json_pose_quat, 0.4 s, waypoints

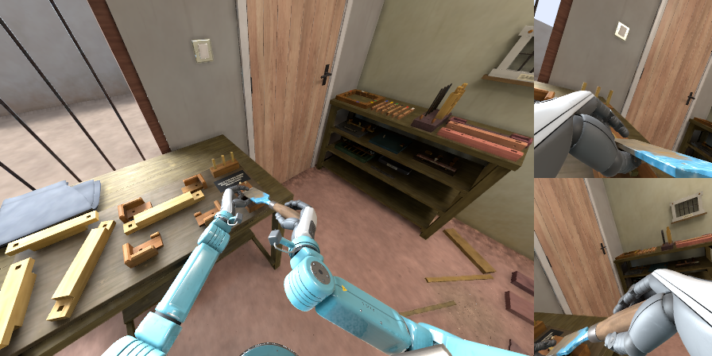R 452 -113 156, 79 38 -49, 50 -85 15, 25, tips 12 22 124, 21 61 124, 4 64 125. L 609 -13 73, 51 -78 -36, -86 -44 -26, 15, tips 14 -26 125, 15 -67 125, 7 -44 74. Base. Head -9 43. Camera 147 -12 577, 72 -11 -68, -15 -99 0
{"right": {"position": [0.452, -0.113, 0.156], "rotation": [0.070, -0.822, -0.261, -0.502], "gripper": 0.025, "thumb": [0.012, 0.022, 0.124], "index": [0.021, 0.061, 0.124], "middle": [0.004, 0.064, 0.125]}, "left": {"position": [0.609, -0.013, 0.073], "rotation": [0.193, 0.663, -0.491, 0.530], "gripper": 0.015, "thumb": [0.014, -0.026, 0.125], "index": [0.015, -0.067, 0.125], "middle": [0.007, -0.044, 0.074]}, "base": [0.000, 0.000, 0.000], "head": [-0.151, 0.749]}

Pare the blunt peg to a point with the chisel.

{"right": {"position": [0.446, -0.113, 0.153], "rotation": [0.076, -0.822, -0.247, -0.507], "gripper": 0.010, "thumb": [0.016, 0.047, 0.117], "index": [0.020, 0.049, 0.120], "middle": [0.004, 0.055, 0.122]}, "left": {"position": [0.605, -0.013, 0.064], "rotation": [0.215, 0.669, -0.482, 0.523], "thumb": [0.015, -0.026, 0.125]}}
